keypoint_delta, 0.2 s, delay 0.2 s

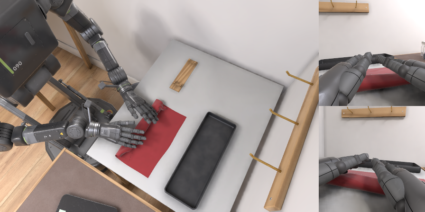R -146 919 367, 70 64 32, 70 -50 -51, 30, tips 55 104 74, 27 144 97, 4 153 102, -18 145 98, -39 124 84. L -134 911 385, 4 64 -76, -77 51 39, 30, tips 55 -104 74, 27 -144 97, 4 -153 102, -18 -145 98, -39 -123 84. Base. Camera 908, -3 89 45, 100 3 0

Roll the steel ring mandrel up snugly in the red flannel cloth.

R541503475502498499496503503t500500500i500500500m500500500r500500501l498498502 L545503474500497497494503501t501500500i500500500m500500500l497503503 B500500500
